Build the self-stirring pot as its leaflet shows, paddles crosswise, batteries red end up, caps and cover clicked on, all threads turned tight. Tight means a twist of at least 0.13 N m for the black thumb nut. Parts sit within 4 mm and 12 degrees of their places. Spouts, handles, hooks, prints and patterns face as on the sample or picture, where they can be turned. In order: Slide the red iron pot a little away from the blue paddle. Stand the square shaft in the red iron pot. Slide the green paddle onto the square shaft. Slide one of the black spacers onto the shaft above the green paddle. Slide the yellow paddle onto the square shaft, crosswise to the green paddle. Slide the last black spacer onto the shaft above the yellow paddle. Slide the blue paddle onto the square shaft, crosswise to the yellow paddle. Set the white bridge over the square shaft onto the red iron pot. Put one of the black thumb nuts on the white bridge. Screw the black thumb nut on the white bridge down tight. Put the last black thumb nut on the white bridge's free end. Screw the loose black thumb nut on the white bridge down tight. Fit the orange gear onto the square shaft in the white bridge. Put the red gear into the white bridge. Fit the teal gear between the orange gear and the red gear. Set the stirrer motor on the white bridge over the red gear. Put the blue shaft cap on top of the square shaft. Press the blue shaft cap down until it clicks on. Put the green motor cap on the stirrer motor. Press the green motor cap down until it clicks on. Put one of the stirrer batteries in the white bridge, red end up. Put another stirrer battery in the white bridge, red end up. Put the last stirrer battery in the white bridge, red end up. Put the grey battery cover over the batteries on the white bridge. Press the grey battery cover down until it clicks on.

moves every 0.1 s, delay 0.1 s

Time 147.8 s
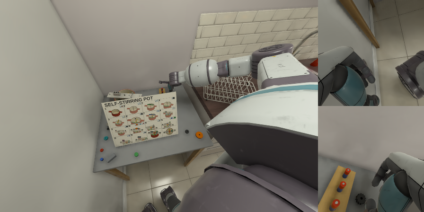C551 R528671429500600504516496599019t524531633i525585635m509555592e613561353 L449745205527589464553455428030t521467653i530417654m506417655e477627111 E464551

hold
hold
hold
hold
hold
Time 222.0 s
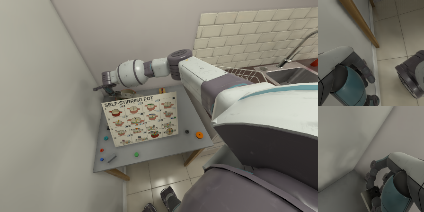C551 R403663413497600503449496586001t512541633i537571634m509555594e527573369 L449745204527589464553455428030t521467653i530417654m506417655e478627111 E464551

Rt508501499i495500499
Rt508501499i495500499
Rt507502499i494500499
Rt506502499
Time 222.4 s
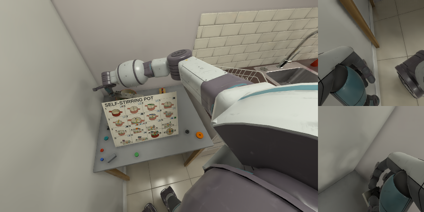C551 R403663413497600503449496586004t521540633i531573634m509555594e527573369 L449745204527589464553455428030t521467653i530417654m506417655e478627110 E464551

Rt504501499i497499499
Rt501494501i498505501
Rt500492501i499508501
Rt498493501i501507501
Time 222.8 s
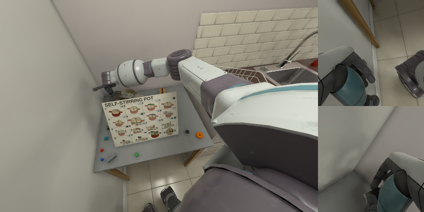C551 R403663413497600503449496586008t525538633i527577635m509555594e527573369 L449745204527589464553455428030t521467653i530417654m506417655e478627110 E464551

Rt494497500i506503500
Rt488501500i511498500
Rt485504500i512494500
Rt489505500i508494500
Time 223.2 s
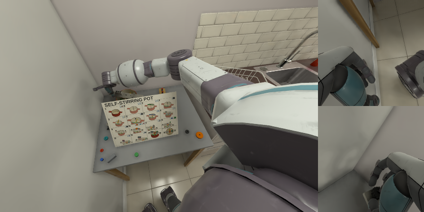C551 R403663413497600503449496586013t515534633i536580635m509555594e527573369 L449745204527589464553455428030t521467653i530417654m506417655e478627110 E464551

Rt496505500i503494499
Rt502507499i498493498
Rt505507499i496493498
Rt505505500
